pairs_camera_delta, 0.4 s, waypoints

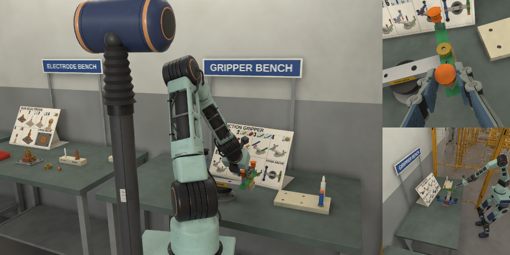R 222 193 1451, 31 47 82, 91 10 -40, 29. Base. Camera 1581, -3 -97 -25

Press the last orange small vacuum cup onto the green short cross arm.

position x=+0 y=+9 z=+3 rotation rx=-0.1 ry=+0.0 rz=+0.0 grip=-15 | base forward=+0 left=+0 turn_left=+0.0
